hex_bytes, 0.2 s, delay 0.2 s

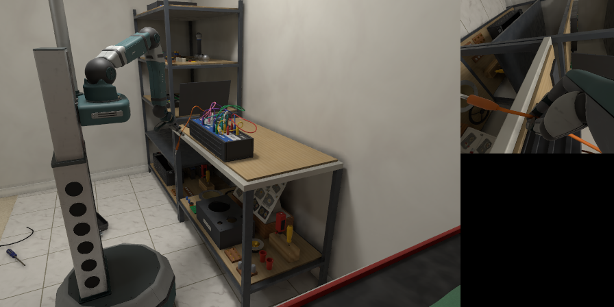R -281 512 1704, 60 78 18, -25 -3 97, 0, tips 13 41 123, 17 49 125, 6 45 63. Base. Camera 1339, 0 35 94, 100 0 0

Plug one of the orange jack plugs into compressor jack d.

81280281A800800800FFF800800800800800800800800800800800800
